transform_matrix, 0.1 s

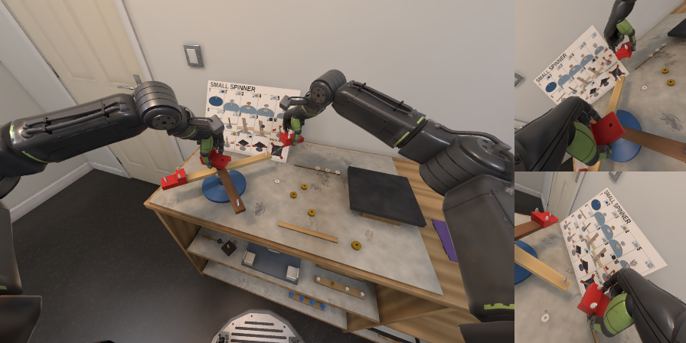R 637 -84 181, -1 -1 -100, 91 42 -1, 26, tips 15 19 124, 15 74 125, 6 45 63, -10 42 56, -22 41 51. L 493 149 194, 0 -1 -100, -95 30 0, 26, tips 13 -18 124, 15 -73 125, 6 -45 63, -10 -43 56, -22 -42 51. Base. Head 3 44. Camera 106 5 517, 72 4 -69, 5 -100 0
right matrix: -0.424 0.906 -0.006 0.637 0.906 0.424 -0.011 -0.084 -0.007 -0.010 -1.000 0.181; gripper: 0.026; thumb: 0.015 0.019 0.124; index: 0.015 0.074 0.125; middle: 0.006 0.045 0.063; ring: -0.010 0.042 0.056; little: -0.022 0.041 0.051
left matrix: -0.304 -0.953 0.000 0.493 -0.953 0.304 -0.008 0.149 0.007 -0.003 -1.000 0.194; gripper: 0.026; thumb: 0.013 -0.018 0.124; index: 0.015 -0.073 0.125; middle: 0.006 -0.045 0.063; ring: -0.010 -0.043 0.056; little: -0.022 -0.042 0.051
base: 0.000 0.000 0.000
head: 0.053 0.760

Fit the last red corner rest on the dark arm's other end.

right matrix: -0.448 0.894 -0.007 0.636 0.894 0.448 -0.012 -0.043 -0.008 -0.012 -1.000 0.176; gripper: 0.010; thumb: 0.017 0.040 0.120; index: 0.018 0.053 0.121; ring: -0.011 0.042 0.057; little: -0.021 0.041 0.051
left matrix: -0.377 -0.926 -0.001 0.470 -0.926 0.377 -0.009 0.160 0.009 -0.002 -1.000 0.185; gripper: 0.011; thumb: 0.016 -0.039 0.120; index: 0.017 -0.052 0.120; middle: 0.006 -0.044 0.063; ring: -0.010 -0.042 0.056
